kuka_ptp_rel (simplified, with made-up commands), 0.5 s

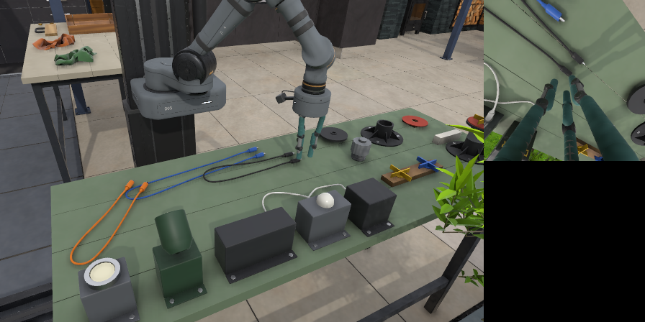R joints -20 -27 30 111 -12 45 -47, 446 311 868, 0 0 -100, -99 13 0, 29. Torso joints 715. Base. Camera 1127 -250 1391, -74 38 -55, 44 90 4

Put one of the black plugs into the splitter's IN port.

PTP_REL {A1 1.67, A2 -1.79, A3 1.32, A4 7.95, A5 2.82, A6 -10.83, A7 3.78}
GRIP(34.5)
